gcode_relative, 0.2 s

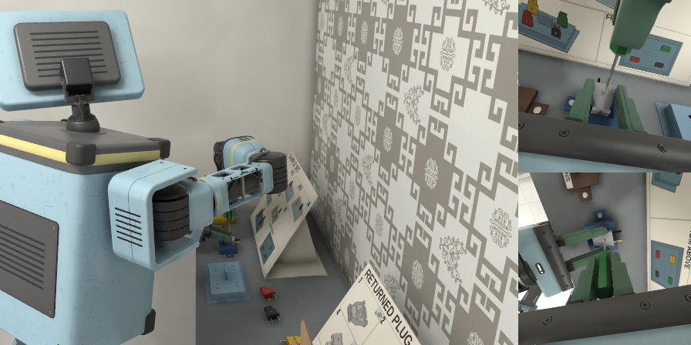R 523 -33 134, 0 0 -100, 68 -74 0, 18. L 520 -29 50, 59 -71 -39, -77 -64 0, 29. Base. Camera -632 -897 812, 79 51 -35, 55 -84 1

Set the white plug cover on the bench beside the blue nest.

T1 G91 G1 X-0.1 Y0.1 Z12.9 A0.0 B0.0 C0.0 S0.0
T2 G91 G1 X0.0 Y0.0 Z0.0 A0.0 B0.0 C0.0 S0.3
